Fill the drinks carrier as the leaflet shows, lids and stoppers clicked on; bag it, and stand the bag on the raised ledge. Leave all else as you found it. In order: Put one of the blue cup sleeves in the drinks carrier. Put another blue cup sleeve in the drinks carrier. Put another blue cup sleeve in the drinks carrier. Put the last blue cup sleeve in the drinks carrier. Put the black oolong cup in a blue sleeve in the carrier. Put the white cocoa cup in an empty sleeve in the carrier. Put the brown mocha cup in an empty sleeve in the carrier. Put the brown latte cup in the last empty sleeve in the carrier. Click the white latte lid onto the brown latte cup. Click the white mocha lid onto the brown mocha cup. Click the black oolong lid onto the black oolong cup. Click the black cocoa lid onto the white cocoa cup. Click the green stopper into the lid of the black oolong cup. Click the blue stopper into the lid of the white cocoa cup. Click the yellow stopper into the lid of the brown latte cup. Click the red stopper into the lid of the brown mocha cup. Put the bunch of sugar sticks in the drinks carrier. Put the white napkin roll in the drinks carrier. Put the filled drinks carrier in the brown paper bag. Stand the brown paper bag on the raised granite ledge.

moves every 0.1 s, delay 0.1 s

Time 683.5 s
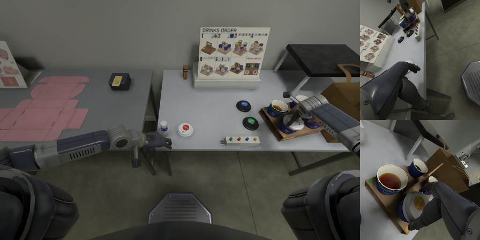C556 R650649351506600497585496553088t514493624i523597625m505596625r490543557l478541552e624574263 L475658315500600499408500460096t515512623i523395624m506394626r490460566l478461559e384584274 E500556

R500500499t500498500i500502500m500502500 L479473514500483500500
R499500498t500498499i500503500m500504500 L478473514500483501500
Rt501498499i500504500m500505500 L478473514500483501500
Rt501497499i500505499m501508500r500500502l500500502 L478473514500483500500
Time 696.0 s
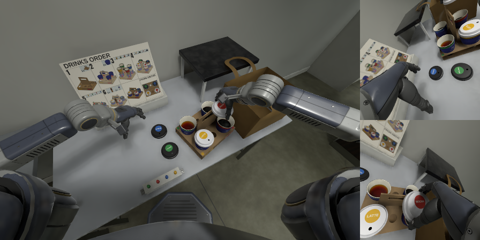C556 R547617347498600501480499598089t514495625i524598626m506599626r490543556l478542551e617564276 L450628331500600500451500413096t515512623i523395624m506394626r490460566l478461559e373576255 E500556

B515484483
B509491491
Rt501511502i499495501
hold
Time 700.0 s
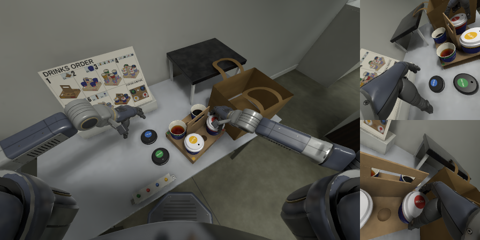C556 R547647348494600508480491598089t515494625i524598626m506599625r490543556l478542551e617585271 L451628331500600500451500413096t515512623i523395624m506394626r490460566l478461559e376576259 E500556

R500504499496500496500
R500503499
hold
hold
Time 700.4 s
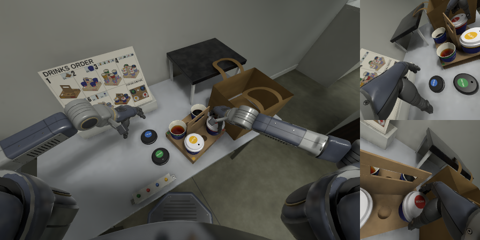C556 R547648348499600503480497598089t515494625i524598626m506598625r490543556l478542551e616583275 L451628331500600500451500413096t515512623i523395624m506394626r490460566l478461559e376576259 E500556

Rt500520502i500491501m500491499r500500501l501500501
R501503499t500530502i499486502m500486499
Rt500531502i499486502
R501503499t500532501i499485502m500486500r500500499
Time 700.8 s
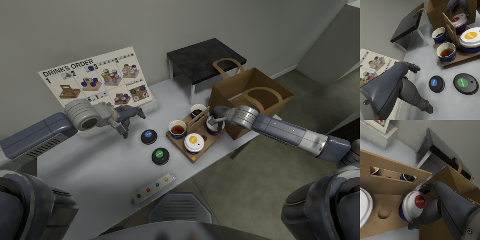C556 R547648348499600503480497598088t515495625i524597626m506598625r490543557l478542551e616583275 L451628331500600500451500413096t515512623i523395624m506394626r490460566l478461559e376576259 E500556

R501504499l500500499
R501506499
R501507499
R501507499
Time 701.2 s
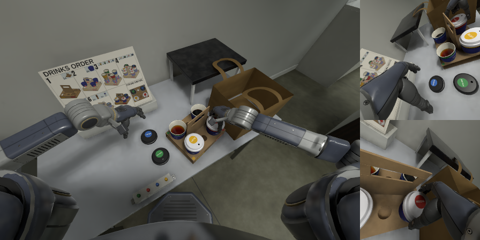C556 R547648349499600503480496598088t514495625i525597626m506598625r490543556l478542551e616584275 L451628332500600500451500413096t515512623i523395624m506394626r490460566l478461559e376576260 E500556

R501509499
R501510499
R502510499t503532501
hold
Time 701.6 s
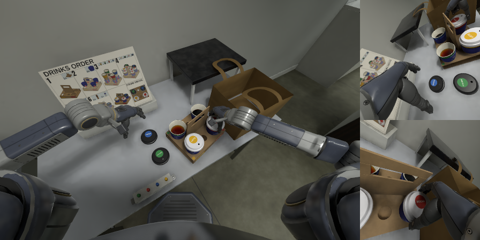C556 R547648349499600504480496598088t513495625i525597626m506598625r490543556l478542551e616584275 L451628332500600500451500413096t515512623i523395624m506394626r490460566l478461559e376576260 E500556

hold
R501504499t501516502i499493501m500492500 L510513494500507500500
R501500499500501499500t499500500i500499500m500499500 L520527487500515500500
R500500499t499498500i500501500m500501500 L523531485500517500500
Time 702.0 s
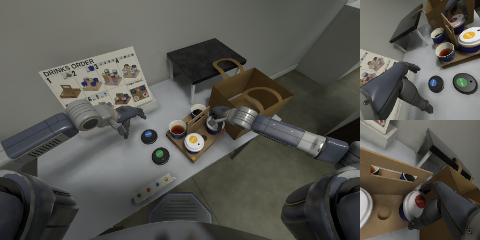C556 R547648349499600504480496598088t514495625i525598626m506598625r490543556l478542551e616584275 L452630331500600500448500415096t515512623i523395624m506394626r490460566l478461559e377577260 E500556

R500500498500500500500t499498500i500502500m500503500 L522530484500517500500
Rt500498499m500504500 L521529483500517500500
Rt501498499i500505499m500507500r500499502l500499501 L522530483501517500500e506505514
Rt501498499i499505498r500497503l501497503 L522531484501517500500e507505517
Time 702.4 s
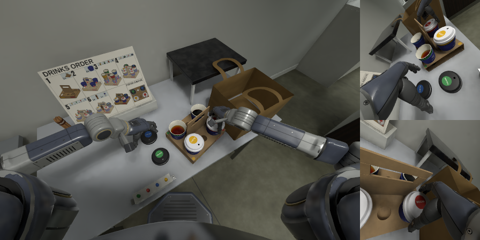C556 R546648348499600505481495598095t513490624i525600626m506601625r490543556l478542551e616585274 L462644323500600499427499432096t515512623i523395624m506394626r490460566l478461559e379582263 E500556

R500498500i499504499r500498506l500499504 L522531484500517500500e508507519
R500487500r500499504l500499503 L521530484500517500500
R500474499i500501500l500499505e505483505 L520528485500516500500
R500464498t501500500m501500500r500500502e506476506 L512517491500509500500
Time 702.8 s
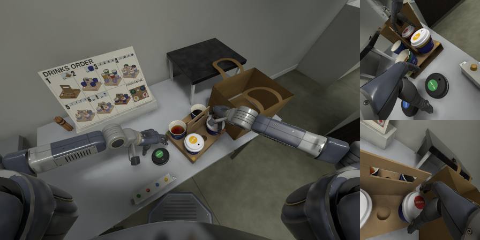C556 R547646349499600505481495598096t514488623i524606624m506606625r490540561l478540555e616584274 L472658317499600500412500453096t515512623i523395624m506394626r490460566l478461559e382585271 E500556

R500458498l501500504e506473506 L504505496500503499500
R500452496500499500500r500500502l501500502e507470504
R501453491499497500500r500500502e508469499
R504471476498491499500r500500502e513476483
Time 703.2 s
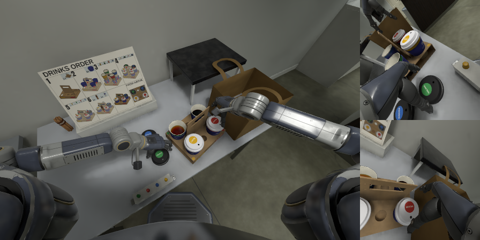C556 R547628348499600505480495598096t515488623i524606624m507606625r490540563l479539559e619572276 L475663314500600500408500461096t515512623i523395624m506394626r490460566l478461559e384585274 E500556

R507494463498485499500r500500502e515485468
R509515461498483499500
R507525467497484499500
R503518481498490500500
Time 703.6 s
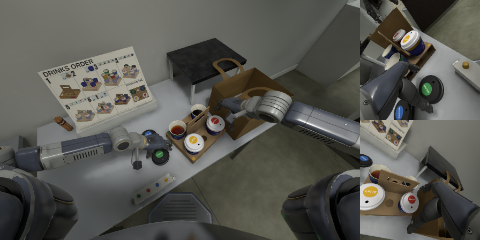C556 R549624335500600502462498592096t515488623i524606624m507606625r490540566l479539560e625565265 L475663314500600500408500461096t515512623i523395624m506394626r490460566l478461559e384585274 E500556

R500506494
hold
R500500499
L500501499
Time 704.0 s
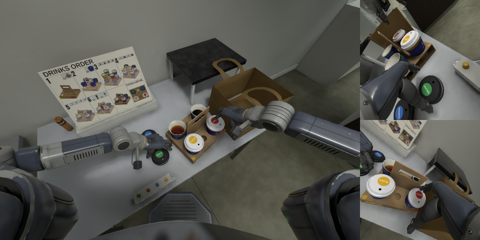C556 R550628330500600500454500589096t515488623i524606624m507606625r490540566l479539560e625566260 L475663315500600500408500461096t515512623i523395624m506394626r490460566l478461559e384585274 E500556

L499509498
L499518498
L499520499
L499519499
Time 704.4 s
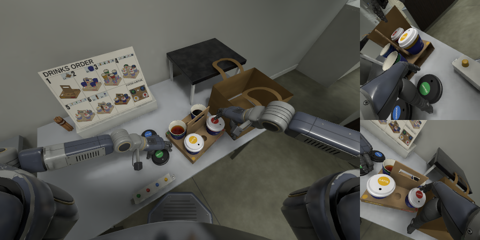C556 R550628330500600500454500589096t515488623i524606624m507606625r490540566l479539560e625565260 L474667314500600500408500461096t515512623i523395624m506394626r490460566l478461559e385587274 E500556

L499517499
L500515499
L500509499
hold
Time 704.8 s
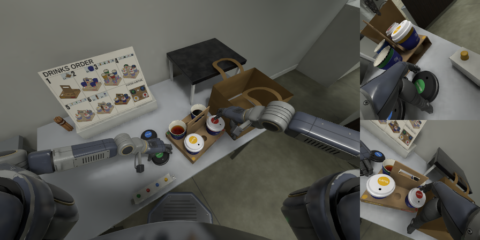C556 R550628330500600500454500589096t515488623i524606624m507606625r490540566l479539560e625565260 L474675314500600500408500461096t515512623i523395624m506394626r490460566l478461559e387591274 E500556

L499501498500499501500m500499500
hold
L500501499
Lt500496501i500507501m500504500
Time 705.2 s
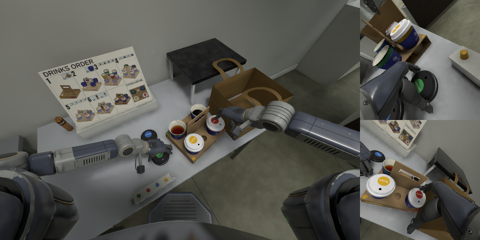C556 R550628330500600500454500589096t515488623i524606624m507606625r490540566l479539560e625565260 L474676314500600501408500460096t515512623i523395624m506394625r490460566l478461559e387592273 E500556

Li500508501m500505500
Lt500496501i500507500m500505500
Lt500493500i500505500m500506500
Lt500498500i501500500m500506500
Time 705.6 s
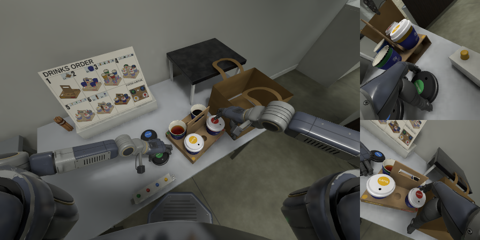C556 R550628330500600500454500589096t515488623i524606624m507606625r490540566l479539560e625565260 L475676314500600501408500461095t515509624i523402625m506396625r490460566l478461559e387592273 E500556

Lm500506501
Lm500507501
Lt500499501
hold
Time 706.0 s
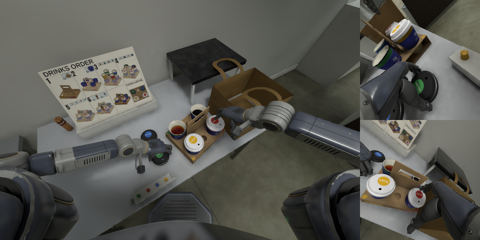C556 R550628330500600500454500589096t515488623i524606624m507606625r490540566l479539560e625565260 L475676314500600501408500461092t515508624i524401625m506401625r490460566l478461559e387592273 E500556

Lt500494501i499503500m500501500
Lt500489502i499505501m500503501r500500499l501499499
Lm500504501r500500497l501499498
Li500505501l501500497
Lt500492501m500505500r500500497l500500498
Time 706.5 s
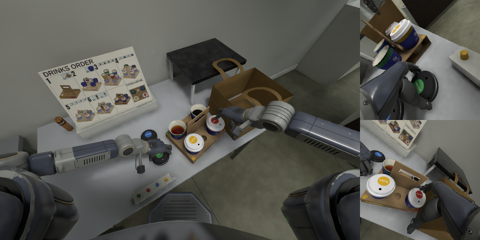C556 R550628330500600500454500589096t515488623i524606624m507606625r490540566l479539560e625565260 L475676314500600501408500461089t515506625i524402625m506401625r490460564l479460558e387592274 E500556

L499499499r500500497l500500498
L499489500r500499498l500499498
L500475500
L503464502
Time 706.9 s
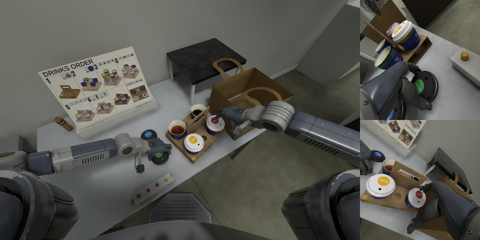C556 R550628330500600500454500589096t515488623i524606624m507606625r490540566l479539560e625565260 L474672314500600500408500460089t515506624i524403625m506401625r490459561l479460555e387591273 E500556

L505459505500499500500
L508455509
L510452512500498500500
L512451513e502480521
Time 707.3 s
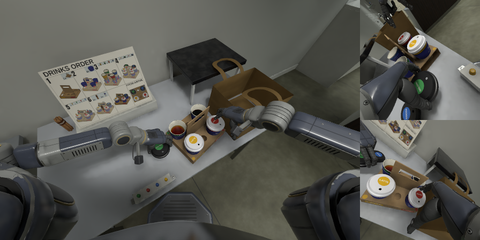C556 R550628330500600500454500589096t515488623i524606624m507606625r490540566l479539560e625565260 L477653318500600500409500459089t515506624i524403625m506401625r490459561l479460555e384585276 E500556

L512452513500498500500e504478523
L516456518500497500500e509480527
L520462524500497500500
L526476531500497500500
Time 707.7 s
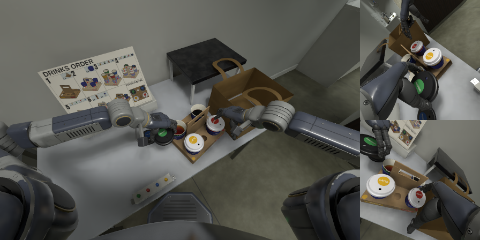C556 R550628330500600500454500589096t515488623i524606624m507606625r490540566l479539560e626565260 L484633326500600500410500456089t515506624i524403625m506401625r490459561l479460555e387576286 E500556

L529491536500497500500
L527507533500497500500r499499499
L522520526500497500500e525510520
L512528514501498499500e516513509
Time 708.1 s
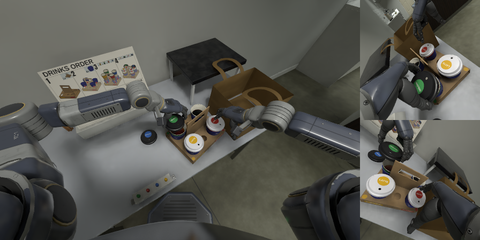C556 R550628330500600500454500589096t515488623i524606624m507606625r490540566l479539560e625565260 L496631340499600499413499452089t515506624i524403625m506401625r490459560l479460554e398574300 E500556

L503530504e507515500
L499520499
hold
hold
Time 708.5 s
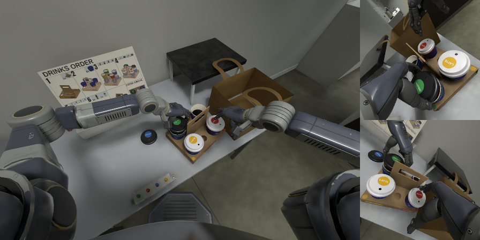C556 R550628330500600500454500589096t515488623i524606624m507606625r490540566l479539560e625565260 L498641343500600500413500451089t515506624i524403625m506401625r490458560l479460554e403580302 E500556

hold
hold
hold
L498500498
hold
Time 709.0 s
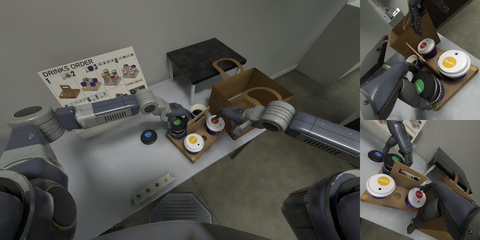C556 R550628330500600500454500589096t515488623i524606624m507606625r490540566l479539560e625565260 L498641343500600500413500451089t515506624i524403625m506401625r490458560l479460554e403580302 E500556

hold
hold
L497505501497499497500
L496510503494499494500
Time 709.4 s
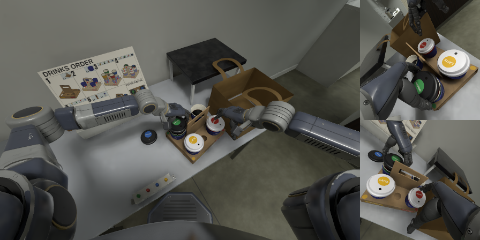C556 R550628330500600500454500589096t515488623i524606624m507606625r490540566l479539560e625565260 L498641343500600500413500451089t515506624i524403625m506401625r490458560l479460554e403580302 E500556

L497510502496499495500
L498507500499500498500
L499505498
L500503498
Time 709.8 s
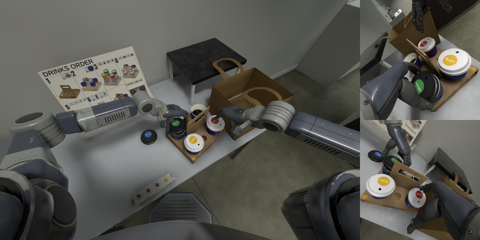C556 R550628330500600500454500589096t515488623i524606624m507606625r490540566l479539560e625565260 L497646343506600494414502450089t515506624i524403625m506401625r490458560l479460554e402584299 E500556

L502501497
L503500495
L503501495502500502500
L501502497503500503500
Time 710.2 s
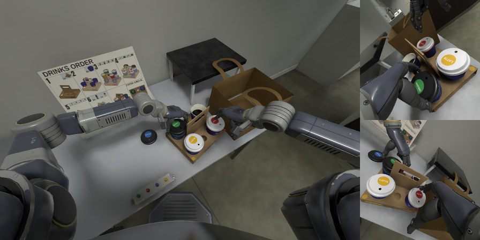C556 R550628330500600500454500589096t515488623i524606624m507606625r490540566l479539560e625565260 L497647342506600494414502450089t515506624i524403625m506401625r490458560l479460554e402584299 E500556

L500503498504500504500
L500504499504500504500
hold
hold
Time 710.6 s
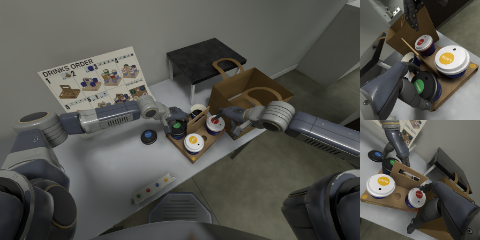C556 R550628330500600500454500589096t515488623i524606624m507606625r490540566l479539560e625565260 L498648342500600500414500450089t515506624i524403625m506402625r490458560l479460554e403584300 E500556

L499502499
Lt502491502
hold
Lr500500501l500500501
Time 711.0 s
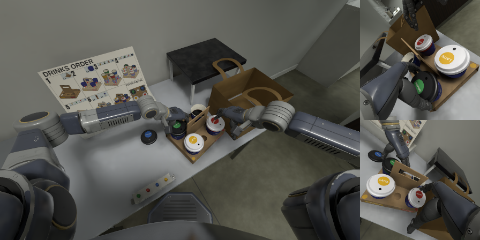C556 R550628330500600500454500589096t515488623i524606624m507606625r490540566l479539560e625565260 L498648342500600500414500450089t515507624i524403625m506402625r490458560l479460554e404584300 E500556

Lm499504501
L499503499r500501502
Ll501501501
L499504498t500491501m500504500e501499501
L499505499e501499501
L499506499
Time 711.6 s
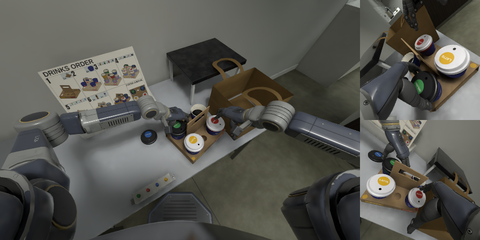C556 R550628330500600500454500589096t515488623i524606624m507606625r490540566l479539560e625565260 L498648342500600500413500450090t515507624i524403625m505402625r490459562l479460556e404584301 E500556

L499507498500500501500t501489502i500505501
L498507499t501487502i500506501m500505500r500499499
L498507499t501486502l500499499
Lt501484503i500507502m500506501
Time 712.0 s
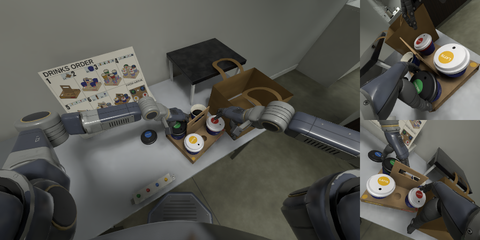C556 R550628330500600500454500589096t515488623i524606624m507606625r490540566l479539560e625566260 L498650343500600501413500450091t515508624i524403625m506402625r490459562l479461556e404584301 E500556

Lt501483503i499508502m500507501r500500499
L499505499
Lt501481502i499510501m500509500r500500499l500500499
Lt501485502i500508501m500507500
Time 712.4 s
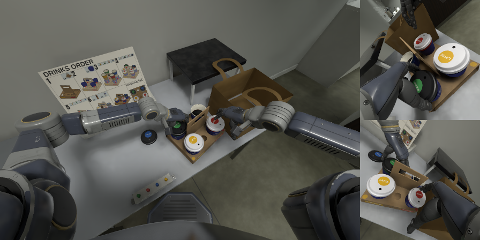C556 R550628330500600500454500589096t515488623i524606624m507606625r490540566l479539560e625566261 L498650343500600501413500450090t515507624i524402626m506401625r490459561l478460555e404584301 E500556

L498502499t500495501i500502500m500502500
L498500499t500501500i500499500m500499500r500500501l500500501
L499500499t500502500i500497500m500497500
Lt500503500m500497501
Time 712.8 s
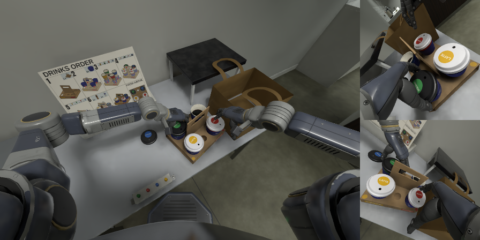C556 R550629330500600500454500589096t515488623i524606624m507606625r490540566l479539560e625566260 L498650342500600501413500450092t515509624i524401625m506401625r490459560l478460555e404584301 E500556

Lt500503499i500497500m500496500
Lt500503499i500495499m500495500r500500502l501500501
Lt500501500l500500502
L499498499r500500502l500500502
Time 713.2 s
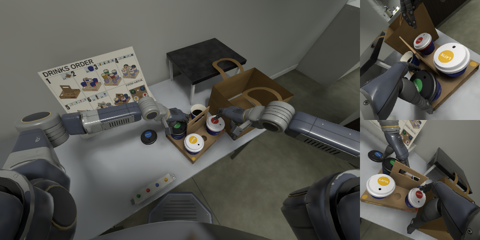C556 R550628330500600500454500589096t515488623i524606624m507606625r490540566l479539560e625565260 L498650342499600500413500450096t515513623i524396625m506396625r490459562l478460556e404584301 E500556

L499495499r500500502
L498489499r500500502l501500501
L498481498
L499477498t500499500i499500500m501500500r500501501
